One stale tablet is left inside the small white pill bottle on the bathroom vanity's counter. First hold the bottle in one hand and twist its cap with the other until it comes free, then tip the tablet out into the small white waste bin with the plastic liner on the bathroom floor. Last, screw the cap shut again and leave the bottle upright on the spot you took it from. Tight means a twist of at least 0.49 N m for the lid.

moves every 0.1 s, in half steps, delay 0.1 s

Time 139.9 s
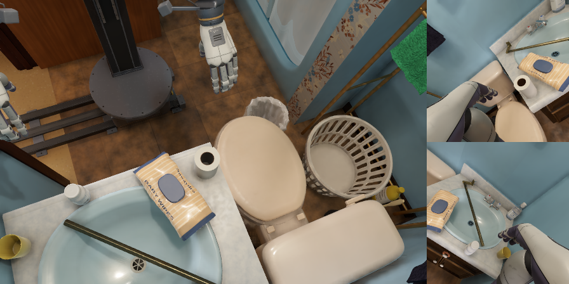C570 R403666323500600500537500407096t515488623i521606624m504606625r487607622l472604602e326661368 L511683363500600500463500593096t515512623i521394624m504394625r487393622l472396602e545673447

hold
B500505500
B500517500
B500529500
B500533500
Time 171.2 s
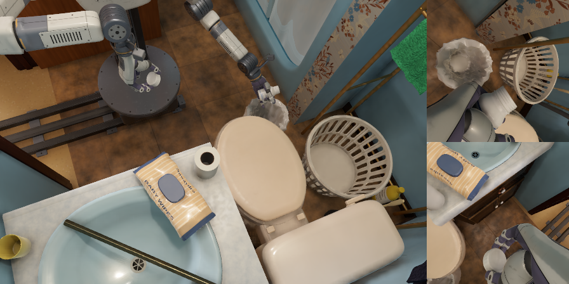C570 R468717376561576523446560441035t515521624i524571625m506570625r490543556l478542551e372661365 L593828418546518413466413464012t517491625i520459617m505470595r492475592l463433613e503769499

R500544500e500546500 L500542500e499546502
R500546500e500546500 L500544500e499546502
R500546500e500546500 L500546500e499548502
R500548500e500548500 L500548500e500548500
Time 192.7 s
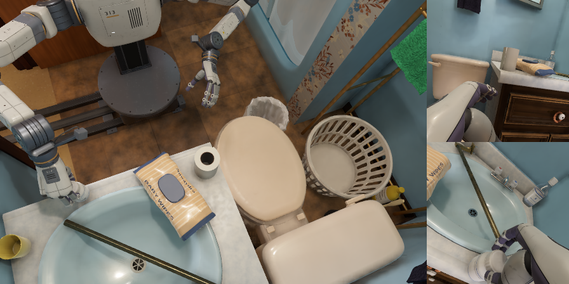C570 R415734293498600501529501404034t516520625i523568625m506570625r490543556l478542551e349701372 L503770392448553433444538574096t515512623i521395624m504394625r487393622l472396602e553770514

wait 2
Rt502532490i498486496m500485495
Rt500514497i499494498m500493498
Rt500499500i500501500m500501500
Rt500497500i500503500m500503500
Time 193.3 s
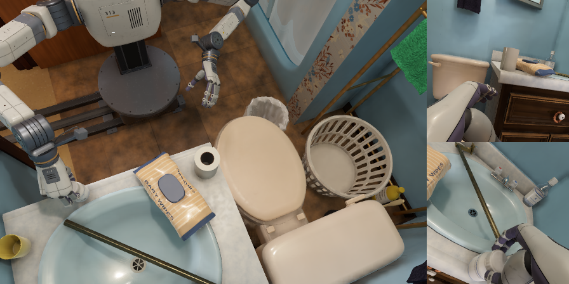C570 R415734293498600501529501404035t516520624i523569625m505570625r490543556l478542551e349701372 L503770392448553433444538574096t515512623i521395624m504394625r487393622l472396602e553770514

Rt500496500i500504500m500505500
Rt500488499i500515500m501514500r500498504l501498502
Rt499488499i500514500r500499503l500499503
R500500500t499493500m501508500r500498507l501498506
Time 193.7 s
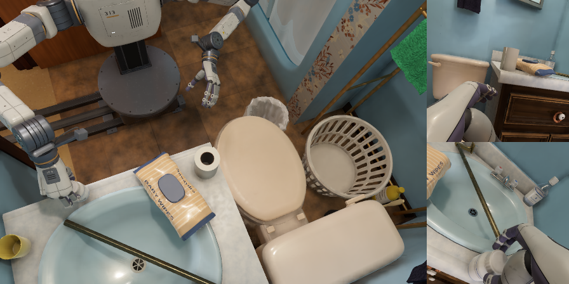C570 R415734293498600501529502404048t516513624i524576625m505578625r490543557l478542551e349701372 L503770392448553433444538574096t515512623i521395624m504394625r487393622l472396602e553770514

Rt499499500i500503500r500500504l500499504
Rr500500504
Rt500502500r500500502l500500502
R500494500r500500502
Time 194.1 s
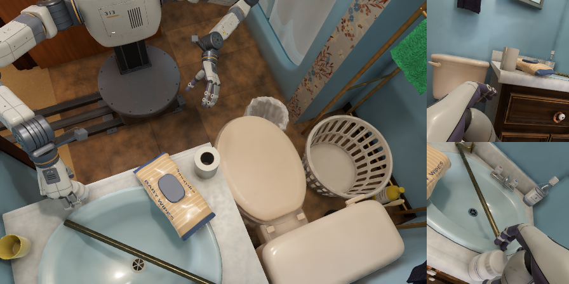C570 R415734293498600501529502404064t515507624i524585625m506585625r490542563l478540557e349701372 L503770392448553433444538574096t515512623i521395624m504394625r487393622l472396602e553770514

R500486500l500500502
R500472500r500499501
R500460500r500499501
R500450509
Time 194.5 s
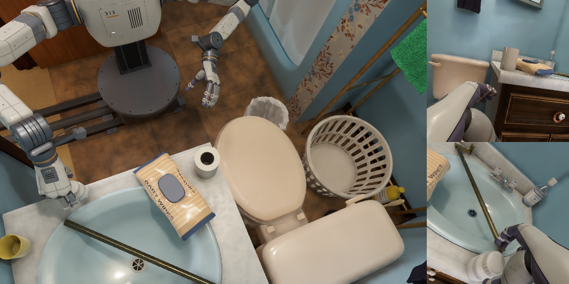C570 R415731293498600501528502404063t515508624i524585625m506585625r490541565l478540559e349701372 L503770392448553433444538574096t515512623i521395624m504394625r487393622l472396602e553770514

R498444521l501499501e501472512
R494446540r500500501
R493450560 L500500500
R490456577
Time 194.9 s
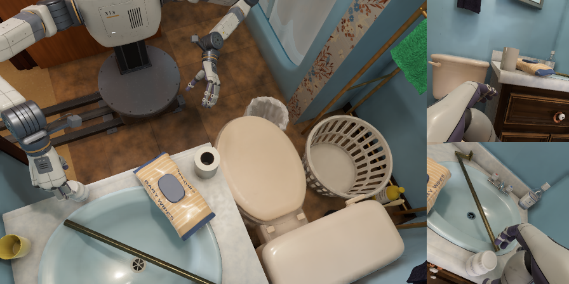C570 R414721298498600501528501404063t515508624i524585625m506585625r490540566l479539560e349696374 L503770392448553433444538574096t515512623i521395624m504394625r487393622l472396602e553770514

R489460587
R489464587e458482532
R491470579
R493478560
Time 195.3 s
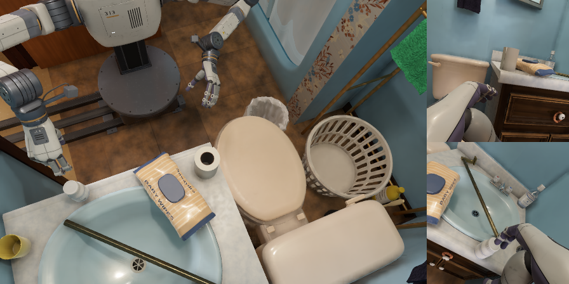C570 R412713314498600500528501404063t515508624i524585625m506585625r490540566l479539560e341693379 L503770392448553433444538574096t515512623i521395624m504394625r487393622l472396602e553770514

R495486538
R499492520
hold
hold
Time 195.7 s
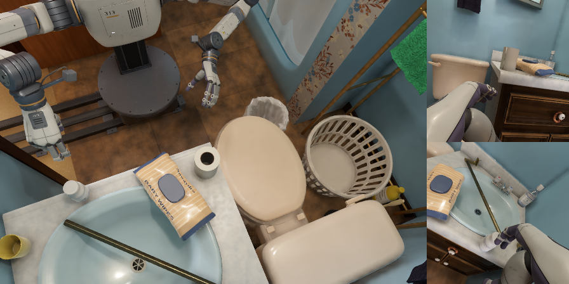C570 R412711322498600501529501404063t515508624i524585625m506585625r490540566l479539560e337692382 L503770392448553433444538574096t515512623i521395624m504394625r487393622l472396602e553770514

hold
hold
hold
hold
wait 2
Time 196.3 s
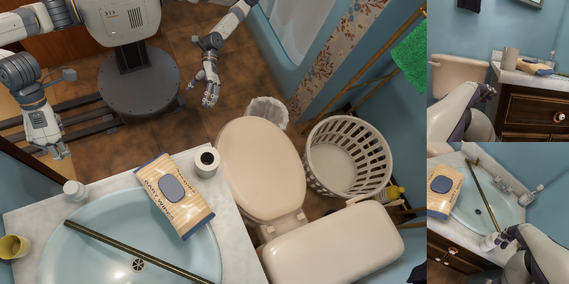C570 R412711322498600501529502404063t515508624i524585625m506585625r490540566l479539560e337692382 L503770392448553433444538574096t515512623i521395624m504394625r487393622l472396602e553770514

hold
hold
hold
hold
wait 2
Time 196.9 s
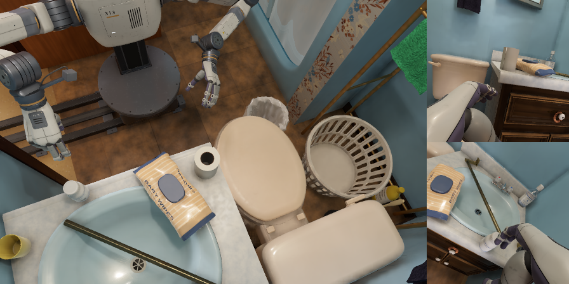C570 R412711322498600501529502404063t515508624i524585625m506585625r490540566l479539560e337692382 L503770392448553433444538574096t515512623i521395624m504394625r487393622l472396602e553770514

hold
hold
hold
hold
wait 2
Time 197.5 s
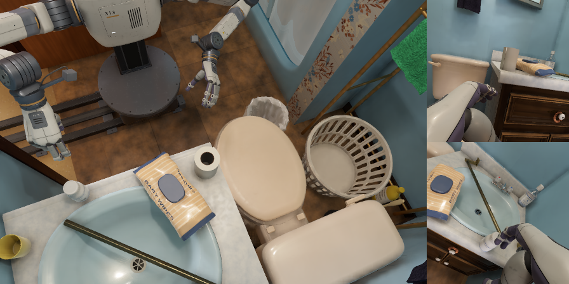C570 R412711322498600501529502404063t515508624i524585625m506585625r490540566l479539560e337692382 L503770392448553433444538574096t515512623i521395624m504394625r487393622l472396602e553770514

hold
hold
hold
hold
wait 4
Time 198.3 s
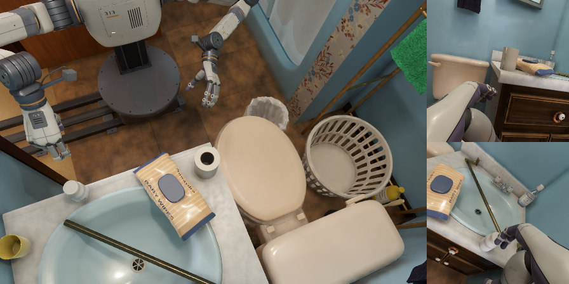C570 R412711322498600501529502404063t515508624i524585625m506585625r490540566l479539560e337692382 L503770392448553433444538574096t515512623i521395624m504394625r487393622l472396602e553770514

hold
hold
hold
hold
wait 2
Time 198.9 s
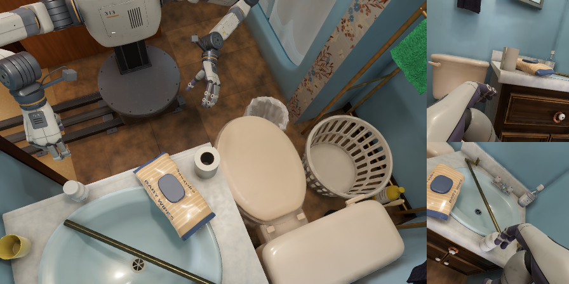C570 R412711322498600501529502404063t515508624i524585625m506585625r490540566l479539560e337692382 L503770392448553433444538574096t515512623i521395624m504394625r487393622l472396602e553770514

hold
hold
hold
hold
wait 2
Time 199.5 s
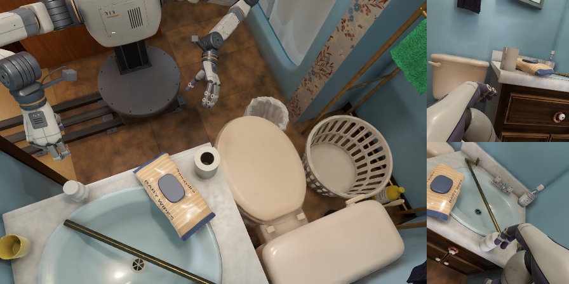C570 R412711322498600501529502404063t515508624i524585625m506585625r490540566l479539560e337692382 L503770392448553433444538574096t515512623i521395624m504394625r487393622l472396602e553770514

hold
hold
hold
hold
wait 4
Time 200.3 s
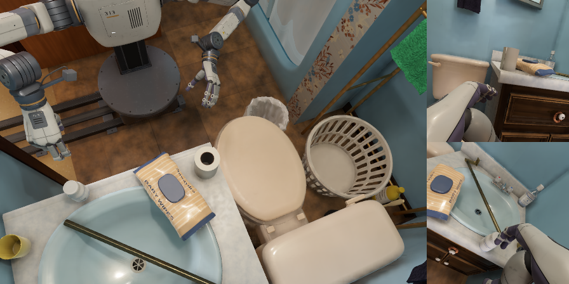C570 R412711322498600501529502404063t515508624i524585625m506585625r490540566l479539560e337692382 L503770392448553433444538574096t515512623i521395624m504394625r487393622l472396602e553770514

hold
hold
hold
hold
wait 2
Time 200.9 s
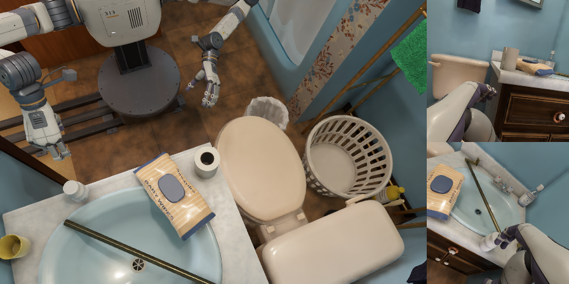C570 R412711322498600501529502404063t515508624i524585625m506585625r490540566l479539560e337692382 L503770392448553433444538574096t515512623i521395624m504394625r487393622l472396602e553770514

hold
hold
hold
hold
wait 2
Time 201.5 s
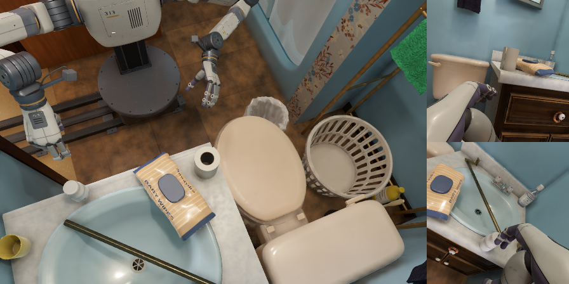C570 R412711322498600501529502404063t515508624i524585625m506585625r490540566l479539560e337692382 L503770392448553433444538574096t515512623i521395624m504394625r487393622l472396602e553770514

hold
hold
hold
hold
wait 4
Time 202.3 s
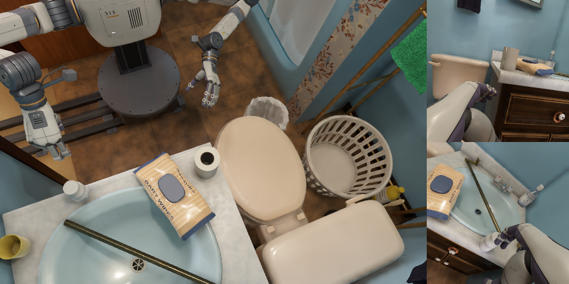C570 R412711322498600501529502404063t515508624i524585625m506585625r490540566l479539560e337692382 L503770392448553433444538574096t515512623i521395624m504394625r487393622l472396602e553770514

hold
hold
hold
hold
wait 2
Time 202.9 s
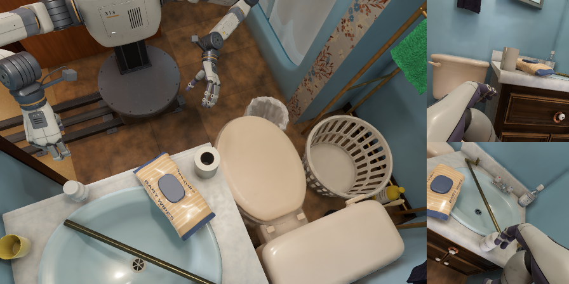C570 R412711322498600501529502404063t515508624i524585625m506585625r490540566l479539560e337692382 L503770392448553433444538574096t515512623i521395624m504394625r487393622l472396602e553770514

hold
hold
hold
hold
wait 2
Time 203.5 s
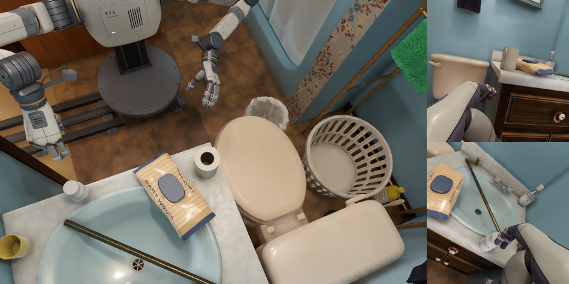C570 R412711322498600501529502404063t515508624i524585625m506585625r490540566l479539560e337692382 L503770392448553433444538574096t515512623i521395624m504394625r487393622l472396602e553770514

hold
hold
hold
hold
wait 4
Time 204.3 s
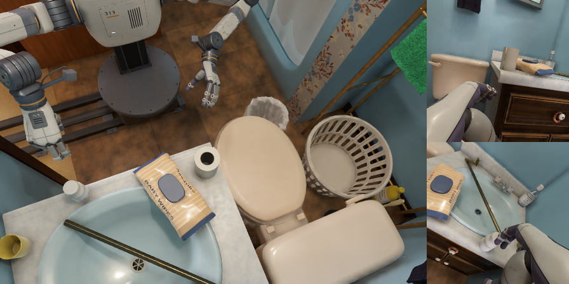C570 R412711322498600501529502404063t515508624i524585625m506585625r490540566l479539560e337692382 L503770392448553433444538574096t515512623i521395624m504394625r487393622l472396602e553770514

hold
hold
hold
hold
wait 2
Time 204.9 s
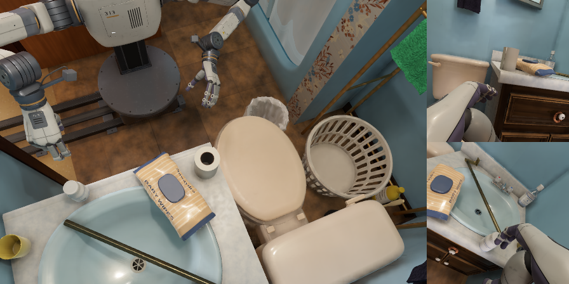C570 R412711322498600501529502404063t515508624i524585625m506585625r490540566l479539560e337692382 L503770392448553433444538574096t515512623i521395624m504394625r487393622l472396602e553770514

hold
hold
hold
hold
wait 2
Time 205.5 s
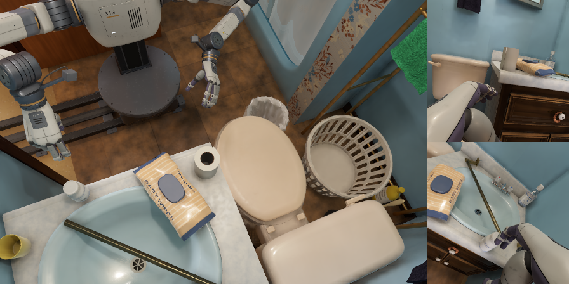C570 R412711322498600501529502404063t515508624i524585625m506585625r490540566l479539560e337692382 L503770392448553433444538574096t515512623i521395624m504394625r487393622l472396602e553770514

hold
hold
hold
hold
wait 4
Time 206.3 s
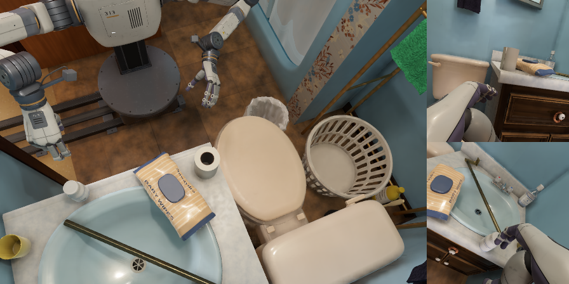C570 R412711322498600501529502404063t515508624i524585625m506585625r490540566l479539560e337692382 L503770392448553433444538574096t515512623i521395624m504394625r487393622l472396602e553770514

hold
hold
hold
hold
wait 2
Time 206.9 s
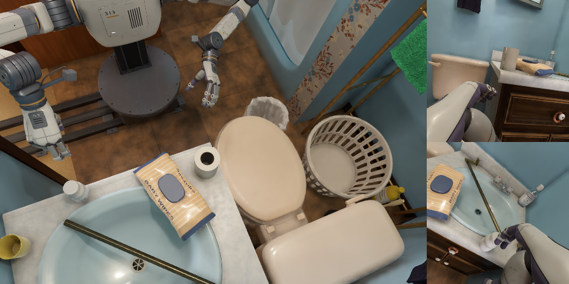C570 R412711322498600501529502404063t515508624i524585625m506585625r490540566l479539560e337692382 L503770392448553433444538574096t515512623i521395624m504394625r487393622l472396602e553770514

hold
hold
hold
hold
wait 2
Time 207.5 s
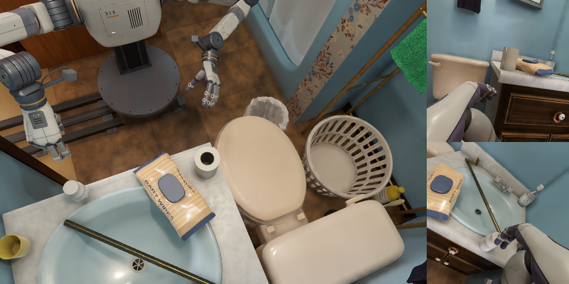C570 R412711322498600501529502404063t515508624i524585625m506585625r490540566l479539560e337692382 L503770392448553433444538574096t515512623i521395624m504394625r487393622l472396602e553770514

hold
hold
hold
hold
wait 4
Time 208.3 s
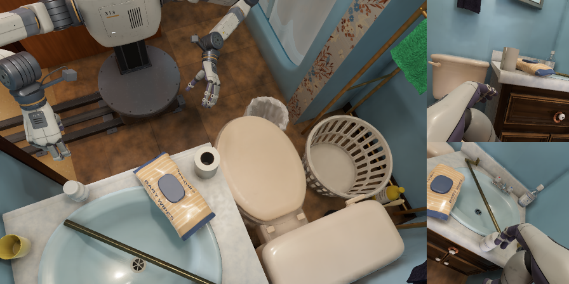C570 R412711322498600501529502404063t515508624i524585625m506585625r490540566l479539560e337692382 L503770392448553433444538574096t515512623i521395624m504394625r487393622l472396602e553770514

hold
hold
hold
hold
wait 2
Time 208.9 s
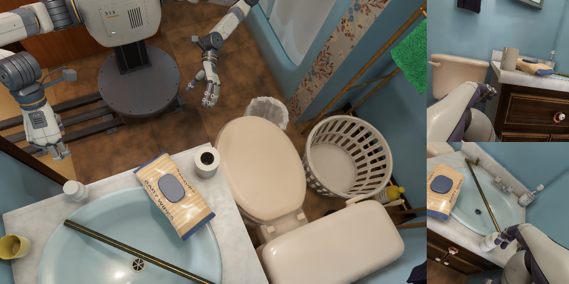C570 R412711322498600501529502404063t515508624i524585625m506585625r490540566l479539560e337692382 L503770392448553433444538574096t515512623i521395624m504394625r487393622l472396602e553770514

hold
hold
hold
hold
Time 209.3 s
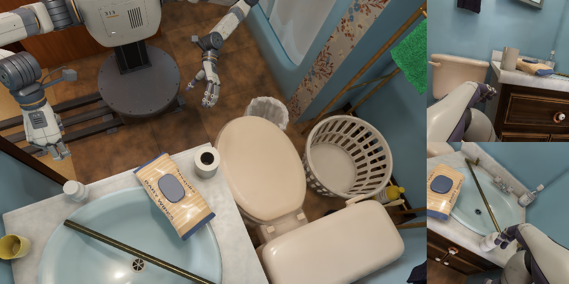C570 R412711322498600501529502404063t515508624i524585625m506585625r490540566l479539560e337692382 L503770392448553433444538574096t515512623i521395624m504394625r487393622l472396602e553770514

done
